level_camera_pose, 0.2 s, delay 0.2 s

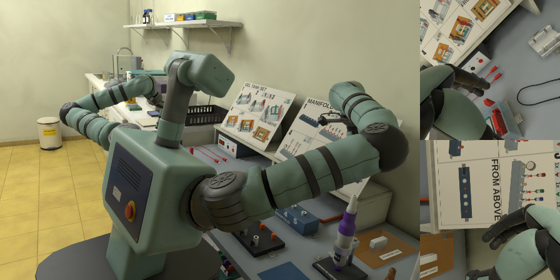R 467 301 832, 26 90 -35, 53 17 83, 38, tips 12 14 104, 18 64 106, 4 65 106. L -162 351 1223, 0 100 0, -81 0 -58, 81, tips 13 10 103, 18 -89 104, 3 -90 105. Base. Camera 596, 2 32 95, 100 -5 0
R617575458526590465553517583038t500500500i500500500m500500500 L460588556500600500419500442081t500500500i500500500m500500500 B500500500

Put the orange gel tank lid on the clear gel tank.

R624591455534592479527512595038t500499500m500499500
